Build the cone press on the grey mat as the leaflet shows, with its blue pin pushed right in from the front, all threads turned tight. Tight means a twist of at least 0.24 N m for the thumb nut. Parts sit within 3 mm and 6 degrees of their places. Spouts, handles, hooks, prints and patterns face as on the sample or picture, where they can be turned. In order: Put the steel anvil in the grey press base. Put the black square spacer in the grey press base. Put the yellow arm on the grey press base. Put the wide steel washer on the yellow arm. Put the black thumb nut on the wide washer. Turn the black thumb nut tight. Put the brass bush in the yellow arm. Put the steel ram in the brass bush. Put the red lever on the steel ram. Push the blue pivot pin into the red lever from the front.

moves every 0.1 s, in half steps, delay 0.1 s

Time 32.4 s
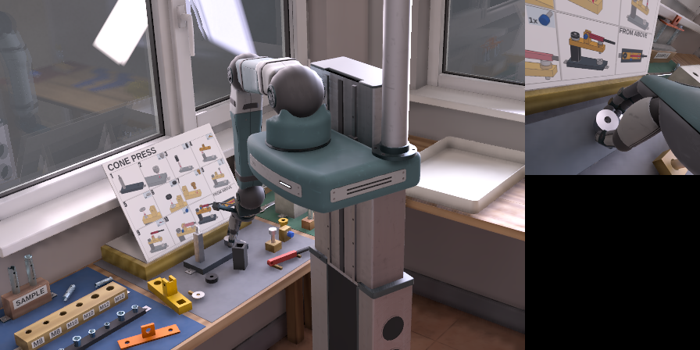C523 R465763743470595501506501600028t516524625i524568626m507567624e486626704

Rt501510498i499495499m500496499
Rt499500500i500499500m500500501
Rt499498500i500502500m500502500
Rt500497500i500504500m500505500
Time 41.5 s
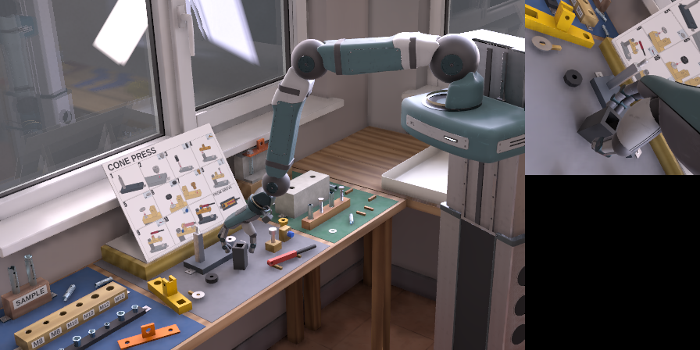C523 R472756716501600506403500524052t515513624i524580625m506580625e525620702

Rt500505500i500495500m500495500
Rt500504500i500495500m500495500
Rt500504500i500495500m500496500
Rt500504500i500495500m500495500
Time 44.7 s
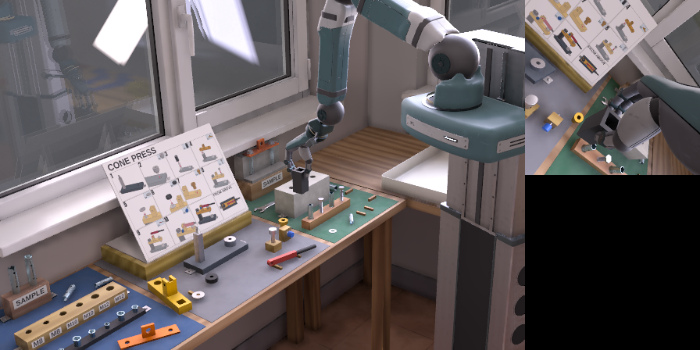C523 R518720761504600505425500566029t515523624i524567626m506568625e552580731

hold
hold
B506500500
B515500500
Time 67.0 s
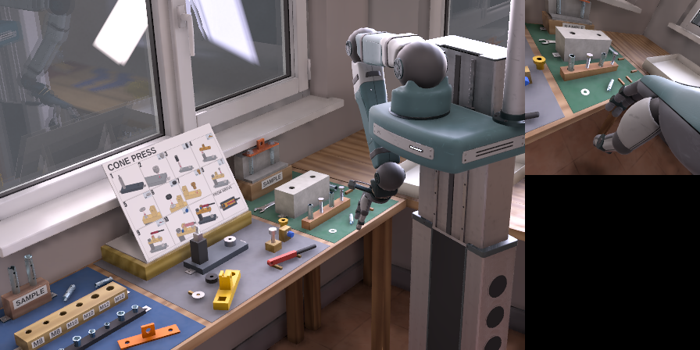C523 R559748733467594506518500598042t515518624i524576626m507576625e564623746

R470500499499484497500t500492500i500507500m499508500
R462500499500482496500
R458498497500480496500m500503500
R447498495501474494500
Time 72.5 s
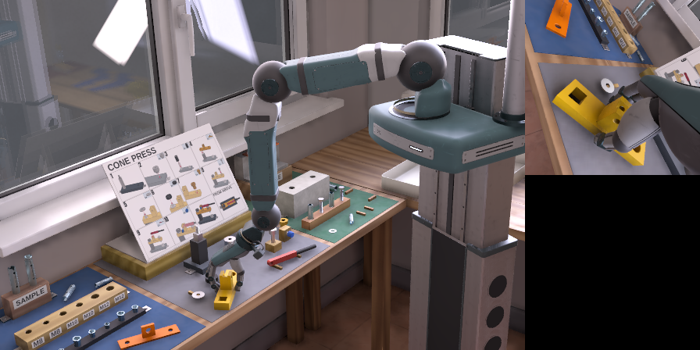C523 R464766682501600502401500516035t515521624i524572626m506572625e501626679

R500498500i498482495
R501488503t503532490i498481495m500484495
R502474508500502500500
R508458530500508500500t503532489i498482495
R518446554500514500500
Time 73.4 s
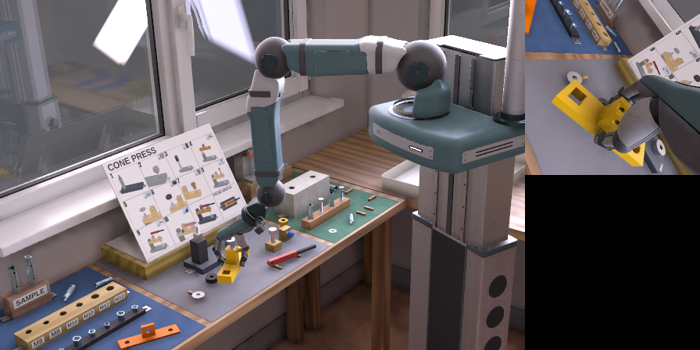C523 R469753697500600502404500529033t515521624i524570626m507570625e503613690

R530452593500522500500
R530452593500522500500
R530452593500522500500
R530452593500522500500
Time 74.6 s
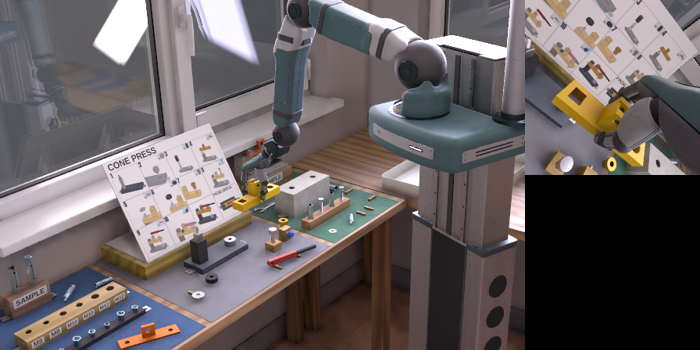C523 R485730748501600501425501566033t515521624i524570626m507570625e524591718

R502496504502500501500
hold
R500498500500500500500
hold
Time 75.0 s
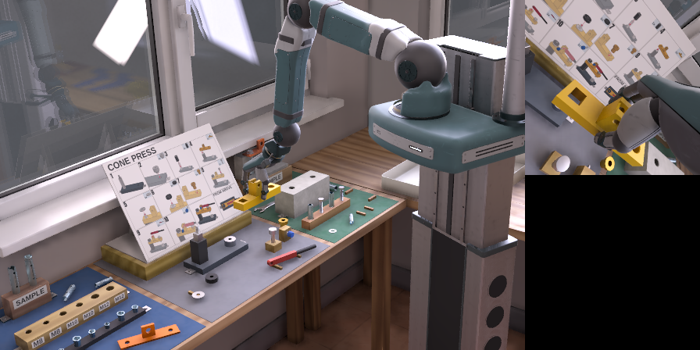C523 R485730749501600501425500566033t515521624i524570626m507570625e524591718

B501500500
B509500500
B522500500
B537500500
B549500500
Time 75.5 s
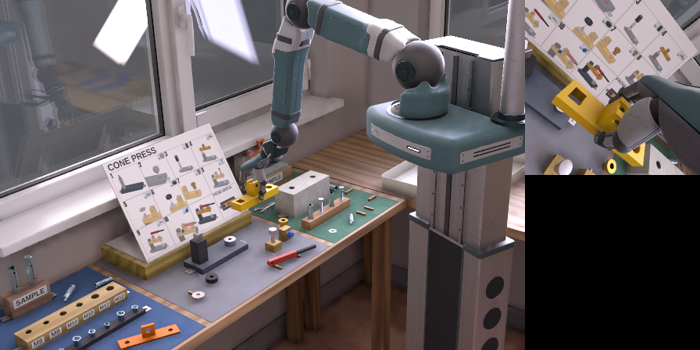C523 R480730746501600501425500566033t515521624i524570626m507570625e517591714

B556500500
B556500500
B551500500
B541500500
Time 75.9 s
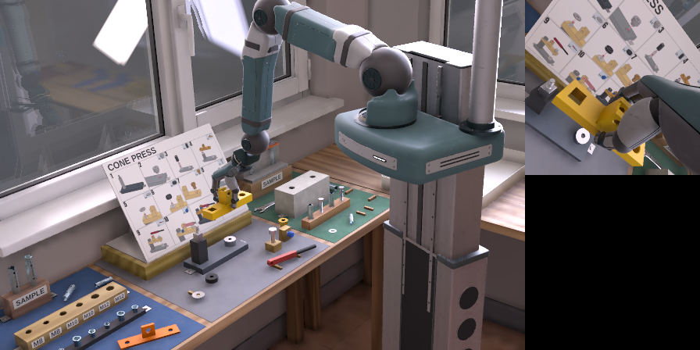C523 R461730736501600501425500566033t515521624i524570626m507570625e500591705

B528500500
B513500500
hold
hold
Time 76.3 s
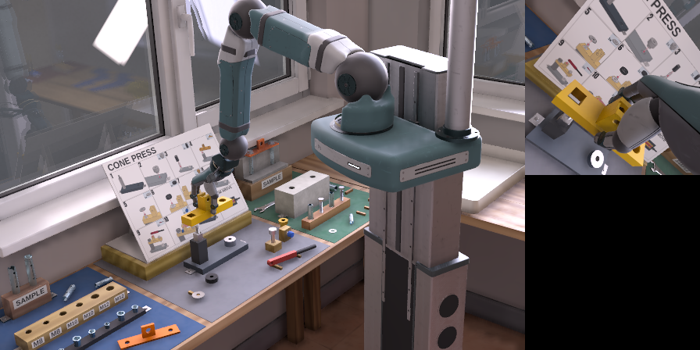C523 R450730729502600501425500566033t515521624i524570626m507570625e489591699

hold
hold
hold
hold
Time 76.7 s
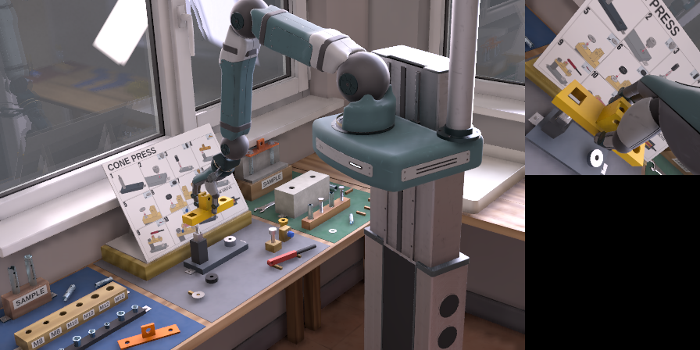C523 R450730729501600501425500566033t515521624i524570626m507570625e489591699

hold
hold
hold
R505498503
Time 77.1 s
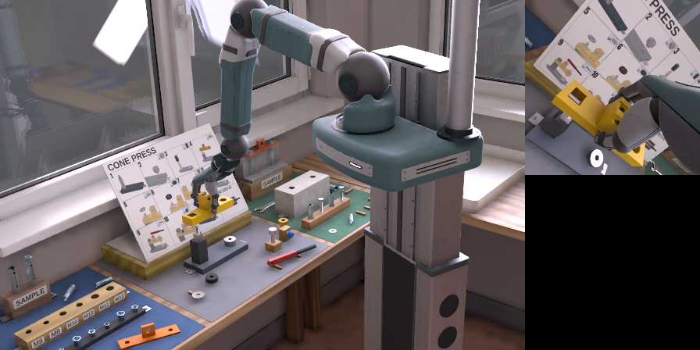C523 R450730730501600501425500566033t515521624i524570626m507570625e489591699

R510498506
R514498508501502498500
R512500507
R508506502
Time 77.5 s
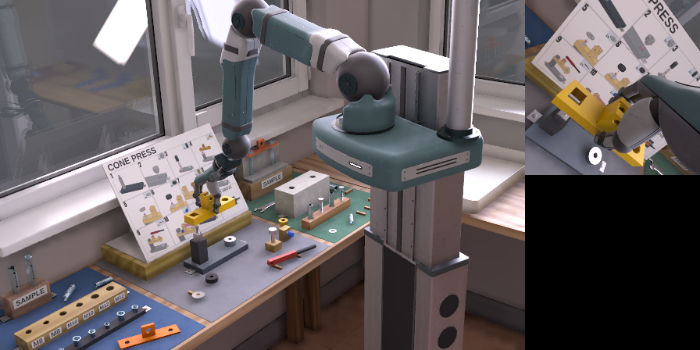C523 R453730731502600502425500566033t515521624i524570626m507570625e490592700

R504514500
R502524501
R500532500
R500526500
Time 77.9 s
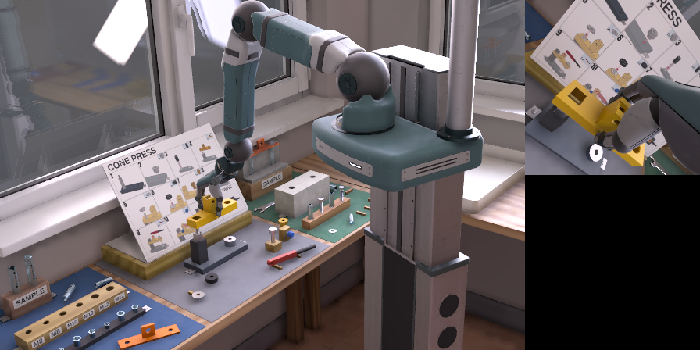C523 R453735731502600502425501567033t515521624i524570626m507570625e490597701

R500516500
R501508498
hold
R500498500
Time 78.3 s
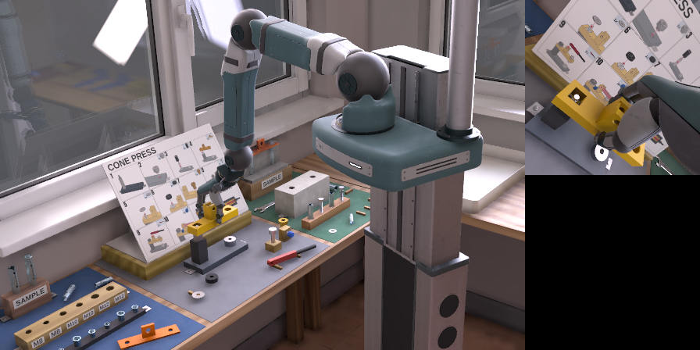C523 R453739731502600502425501567033t515521624i524570626m507570625e489599701

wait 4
R500498500
R500504500
R500508500
R500506500
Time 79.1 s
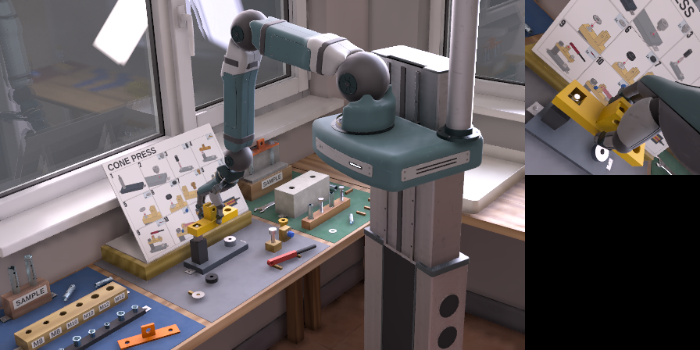C523 R453740731502600502425500567033t515521624i524570626m507570625e489601702

hold
hold
hold
R502500501
R500506500
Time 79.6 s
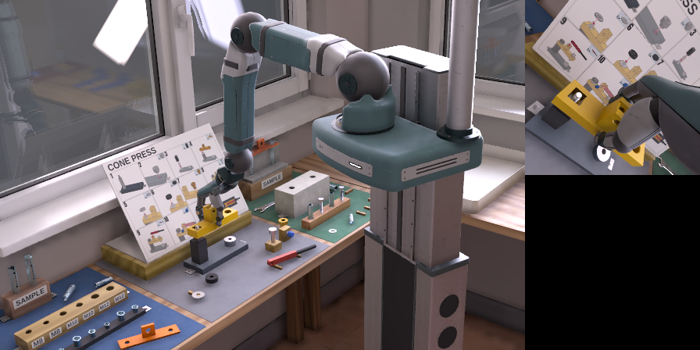C523 R453740731502600502425500567033t515521624i524570626m507570625e489601702

R500512500
R500514500
R500512500
R501508498
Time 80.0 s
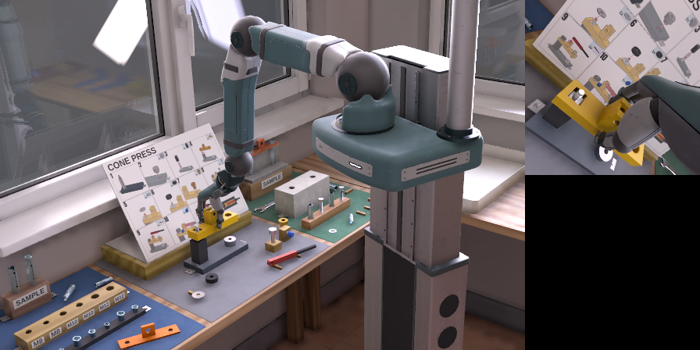C523 R453744731502600502425501567033t515521624i524570626m507570625e488605702

hold
R500500500
hold
hold
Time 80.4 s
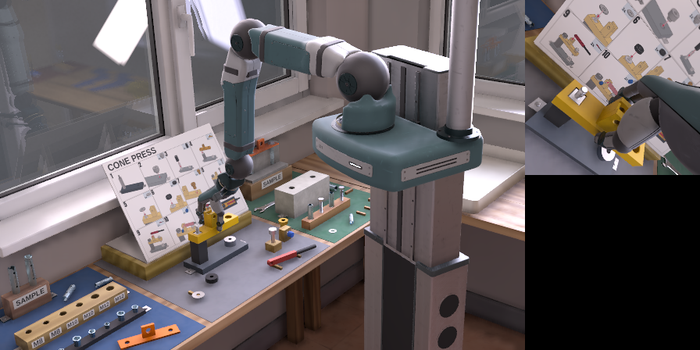C523 R453745731502600502425500567033t515521624i524570626m507570625e488605702

hold
R500500500t501517496i499491498m499492497
Rt501500500i500499500m500499500
R500498500t500498500i500502500m500502500
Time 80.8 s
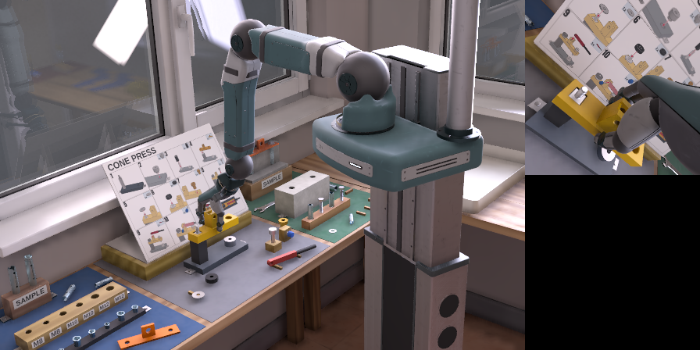C523 R453745731502600502425500567034t515521624i524570626m506570625e488606702

Rt500497500i500504500m500504500
Rt500492500i500510500m500511500
Rm500509500
Rt500496500m500505500
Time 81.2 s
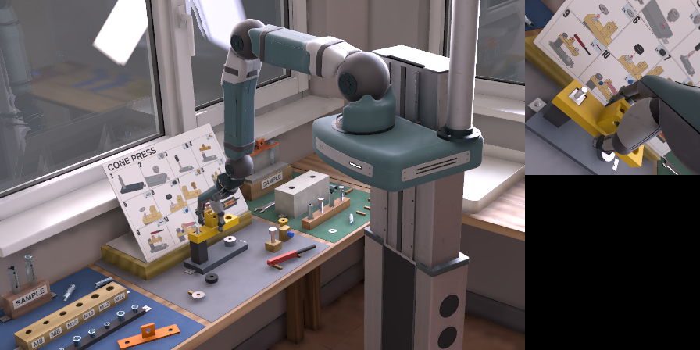C523 R453745731502600502425500567051t515513625i524579626m507580626e488605702

Ri500501500
Rt500501500
hold
R500494500t500501500
R500488500
R500472500
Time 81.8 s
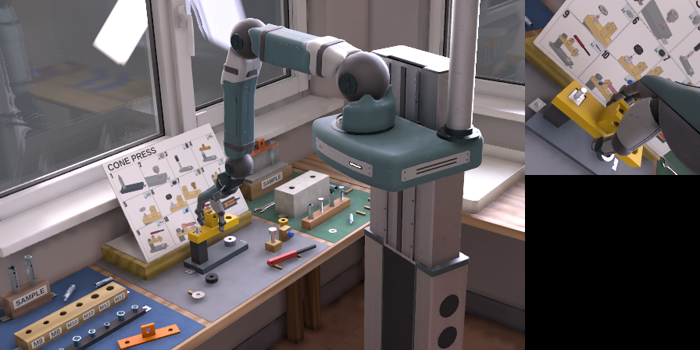C523 R453744731502600502425500567053t515513625i524580626m507581626e488605702

R501454498
R503442499
R500438500500500500500
R500448500
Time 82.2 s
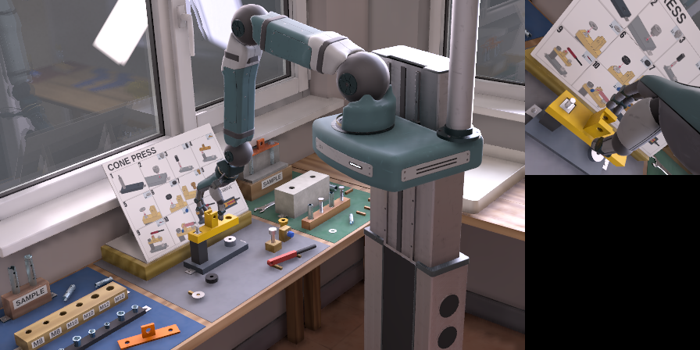C523 R453733731502600502425500567052t515513625i524580626m507581626e490596701

R500464500
R500480500
hold
hold
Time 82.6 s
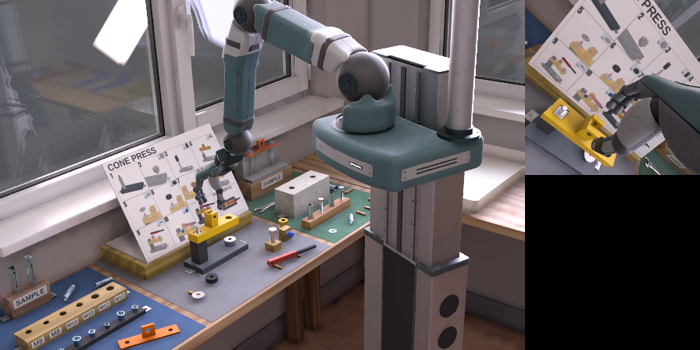C523 R453727731502600502425500567052t515513625i524580626m507581626e491588699

hold
Ri500501500m500499499
Rt500494501i498508501m499489495
Rt500485501i495516501m498471479
Rt500479499i494518499m499466460
Rt500482498i494516497m501477458
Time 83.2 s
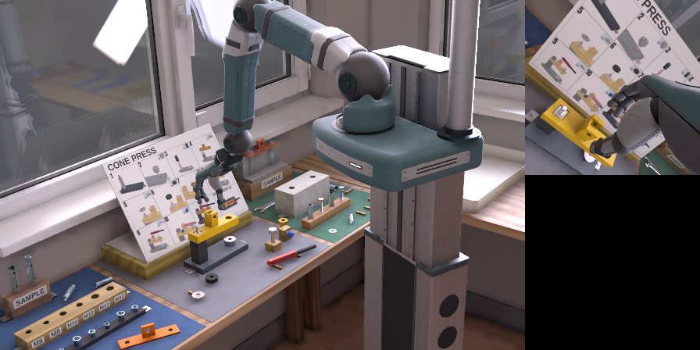C523 R453727731502600502425500567056t515506626i522589627m505566618e491588699

Ri496510497m501492476
Rm501498491
Rt500498499m500500495
hold
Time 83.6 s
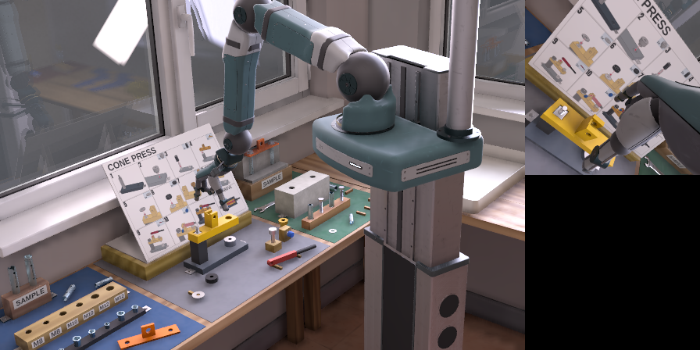C523 R453727731502600502425500567070t515489623i516606624m506543579e491588699

Rt500499500 B496500500
B485500500
B470500500
B456500500
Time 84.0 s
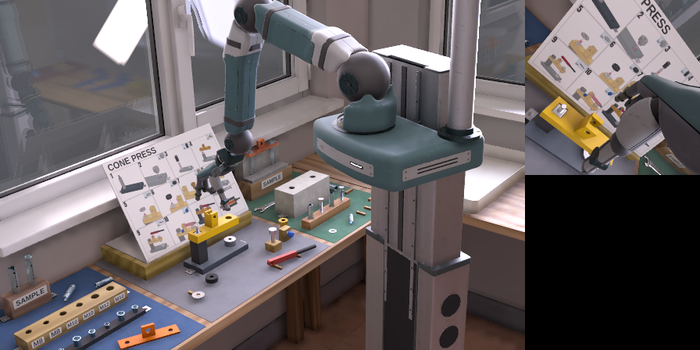C523 R455727732502600502425500567072t515487623i516606624m506544574e494588701

B447500500
B444500500
B446500500
B453500500
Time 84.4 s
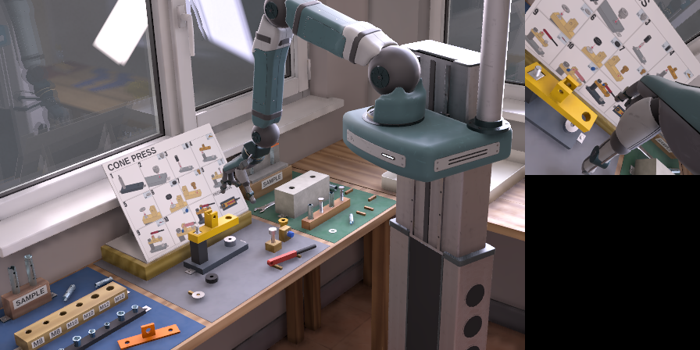C523 R477727744502600502425500567072t515488623i516606624m506544574e517588714

B465500500
B480500500
hold
hold
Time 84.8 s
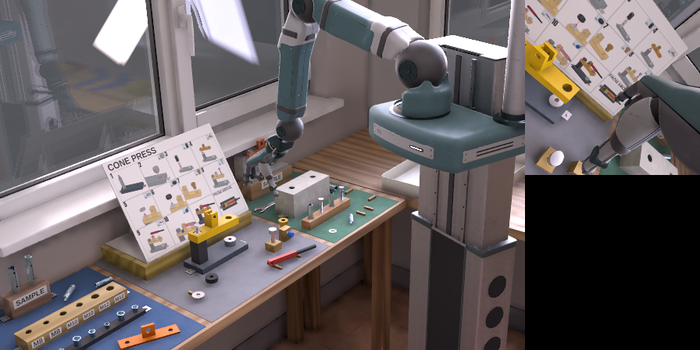C523 R489727751502600502425500567072t515488623i516606624m506544574e526588719

hold
hold
hold
hold
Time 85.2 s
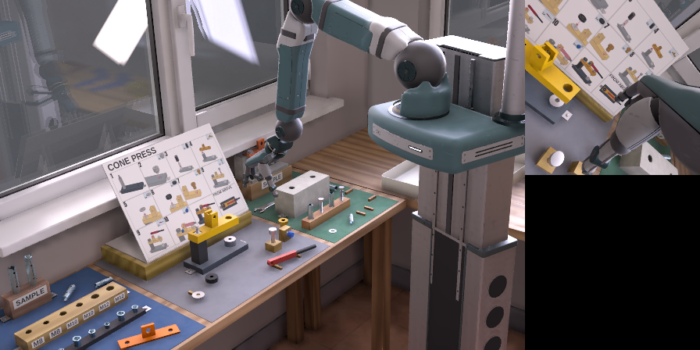C523 R488727751502600502425500567072t515488623i516606624m506544574e526588719

hold
R499490497t500510502i499490502
R497480489500498500500t500512502i499489502
R488484465500492500500t500513501i500488501
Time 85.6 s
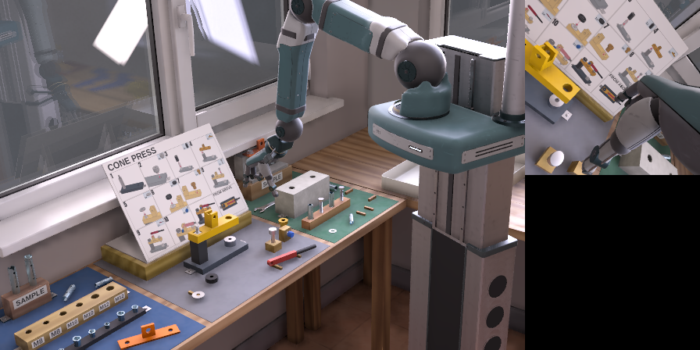C523 R488725750502600502425500566063t515493624i515599626m506544574e526586718

R477498439500488500500t500509497
R470516423500484500500t500509492i500497498
R465532416500482500500t500511485i500494490
R464540413499480502500t501510485i500491485
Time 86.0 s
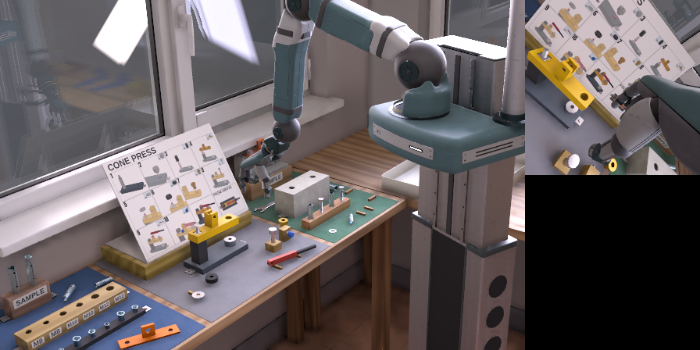C523 R484725739502600502420500560045t515506622i515590626m506544574e522586713

R464544413499480502500t500504491i501490483
R462544414497480501500t500503497i500497498
R458542416497480501500t500509497i500495503m500500498
R454542419499480502500t500501501i500499499m501500500
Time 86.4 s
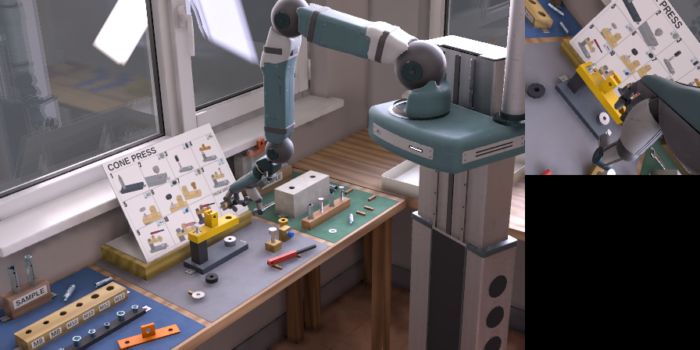C523 R475736719501600501411500546030t516516608i515579613m506544574e511597702

R452542419499480502500t500506500i501491493m500500498
R449542420499480502500t500498499i500502494m500500501
R448542422497482501500t501503498i500501500
R444542424498482499500t500497499i499504500
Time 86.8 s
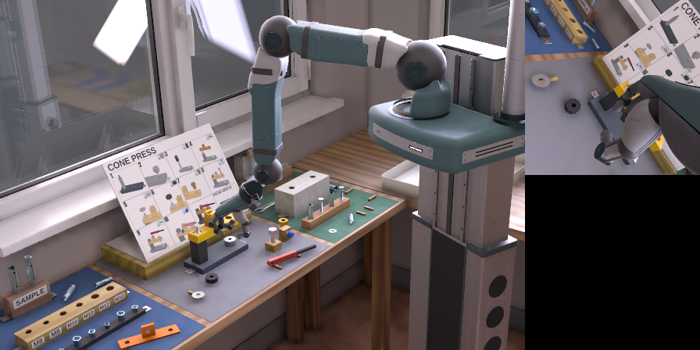C523 R466744704500600501406500534022t516520608i516573608m506544573e505604693

R442542428500482500500
R441544430499484502500
R443546431499486502500
R450548439499488502500
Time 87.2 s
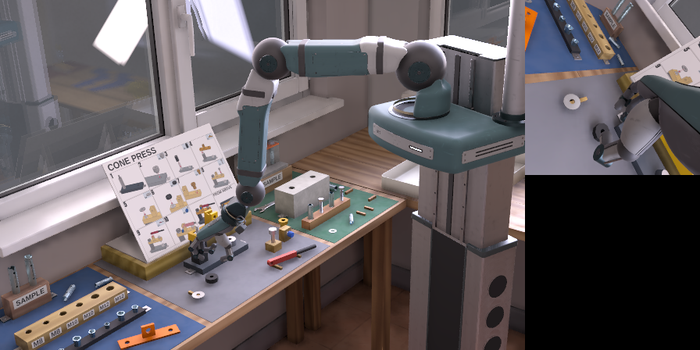C523 R454754689501600501402500521027t516518607i516577608m506544574e501615682

R461548452499490502500
R476540470
R488528484500498500500
R497514494500498500500
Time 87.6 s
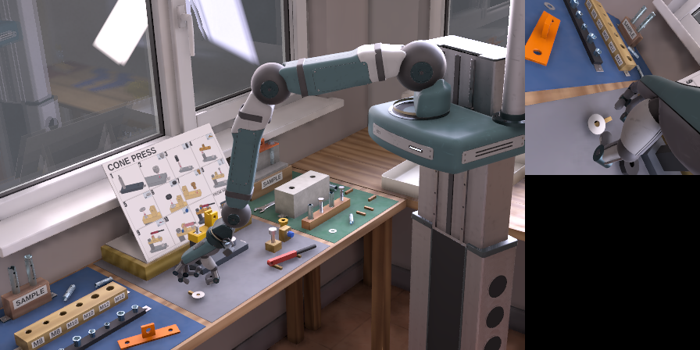C523 R445764679500600500401500514027t516518607i516577608m506544574e500627675

hold
hold
hold
R502490501
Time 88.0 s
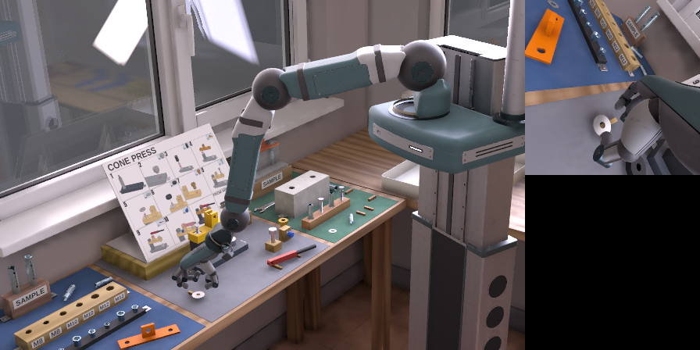C523 R444765678500600500401500513027t516518607i516577608m506544574e501629674

R502484501
hold
hold
hold
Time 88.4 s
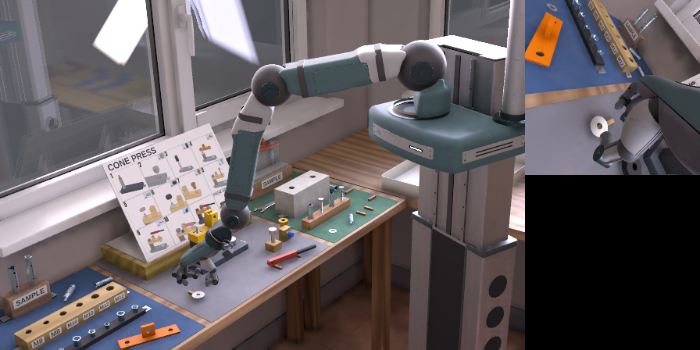C523 R445763678500600500401500513027t516518607i516577608m506544574e500627674

R503508499
R503518499
R500526500
R498530499
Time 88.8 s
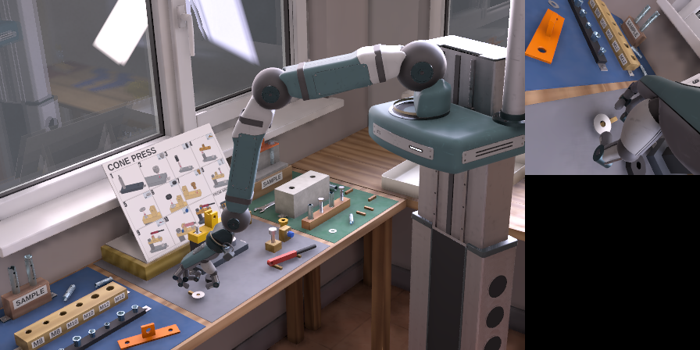C523 R445766678500600500401500513027t516518607i516577608m506544574e501629674

R500528500
R500520500
hold
hold
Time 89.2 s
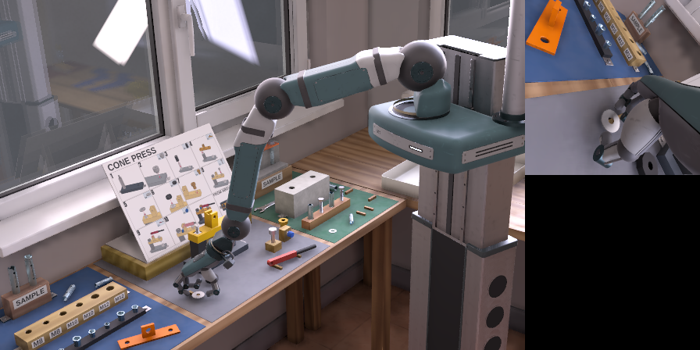C523 R445771678500600500401500513027t516518607i516577608m506544574e502635674

hold
Rt501506500i501495500
hold
Ri501495500
Ri500495500
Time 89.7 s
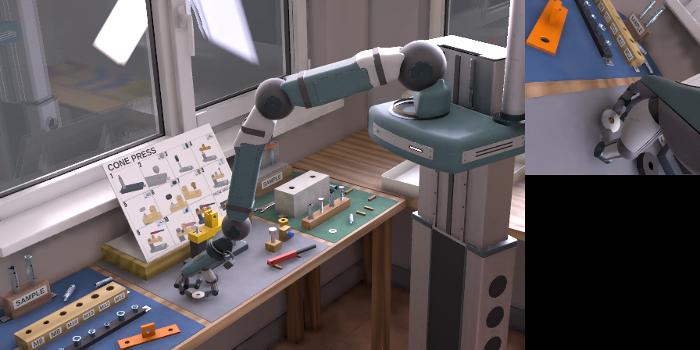C523 R445771678500600500401500513020t517522607i517572608m506544574e502635674

Ri500495500
Rt500497500i501495500
Rt500495500i501495500
Rt500500499i500499499
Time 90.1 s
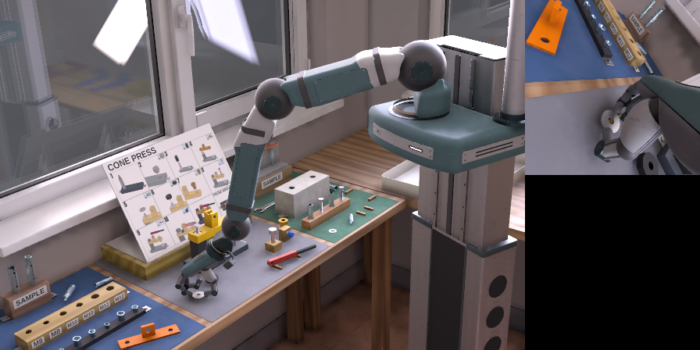C523 R445771678500600500401500513018t517522607i517567608m506544574e502635674

Rt500505499i500498499m500500498
Rt500506499i500498499m500500497
Rt500504500i500496500m500500501
Rt501504501i501496501m500500502
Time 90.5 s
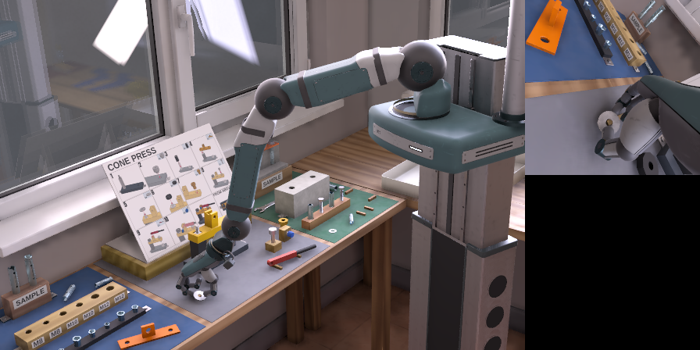C523 R445771678500600500401500513013t517526606i518564607m506544572e502635674

Rt501504501i501496501
Rt501504500i500498500
Rt500504500i499501500
Rt500504500
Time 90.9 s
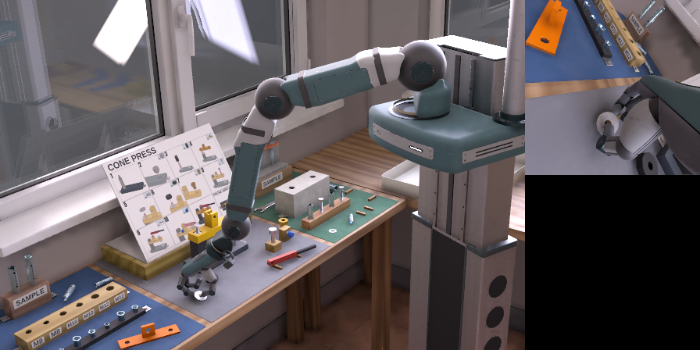C523 R445771678500600500401500513007t518530607i518562608m506544574e502635674

Rt500504500
R500502500t500504500
Rt500504500
hold
Rt500500499i500499499
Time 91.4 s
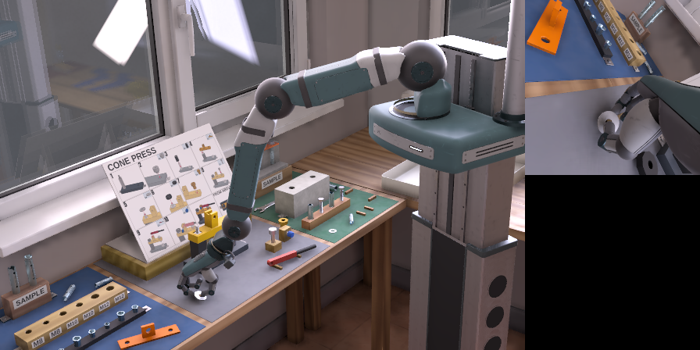C523 R445771678500600500401500513005t517533607i518563608m506544574e502635674

Rt501501498i501496498m500500499
Rt501501498i501496498m500500497
Rt500500499i500498499
R500496500i500499500m500500497
